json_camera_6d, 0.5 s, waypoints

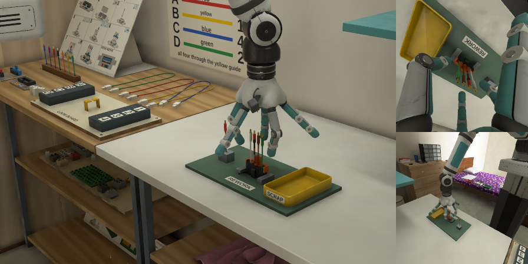R 136 23 1308, 3 93 37, -37 -33 87, 80, tips 0 -48 147, 113 -37 129, 28 39 147, -28 39 147, -113 -37 129. Camera 591, -4 -93 -37
{"arm": {"position": [0.136, 0.023, 1.308], "rotation": [-0.928, 0.161, -0.335, -0.370, -0.329, 0.869], "gripper": 0.080, "thumb": [0.000, -0.048, 0.147], "index": [0.113, -0.037, 0.129], "middle": [0.028, 0.039, 0.147], "ring": [-0.028, 0.039, 0.147], "little": [-0.113, -0.037, 0.129]}}

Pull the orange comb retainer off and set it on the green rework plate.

{"arm": {"position": [0.138, 0.061, 1.323], "rotation": [-0.928, 0.165, -0.333, -0.370, -0.328, 0.869], "gripper": 0.079, "thumb": [0.000, -0.047, 0.147], "index": [0.113, -0.037, 0.129], "middle": [0.028, 0.039, 0.147], "ring": [-0.028, 0.039, 0.147], "little": [-0.113, -0.037, 0.129]}}
